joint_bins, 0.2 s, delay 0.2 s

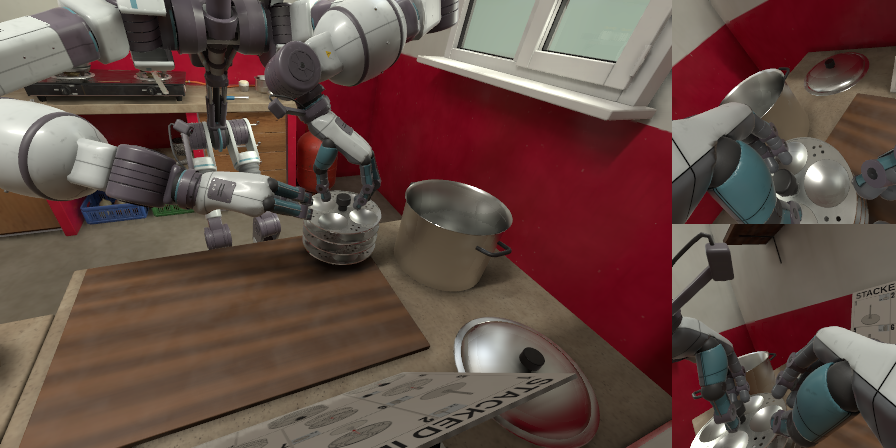R joints 98 56 -84 108 128 -11 -1, 720 -35 172, -10 84 -54, 90 31 31, 14, tips 21 41 153, 34 75 155, 9 75 155. L joints 135 29 -111 112 70 -97 134, 701 79 156, 1 -1 -100, -62 -79 0, 47, tips 21 -24 153, 34 -92 154, 9 -92 154. Torso joints 407. Base. Camera 1163 -236 480, -68 45 -58, 50 86 8

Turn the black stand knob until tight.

128 128 128 128 128 128 128 30 128 128 128 128 128 128 128 128 128 128 129 128 129 126 130 124 50 128 126 128 128 131 128 128 130 128 128 128 128 128
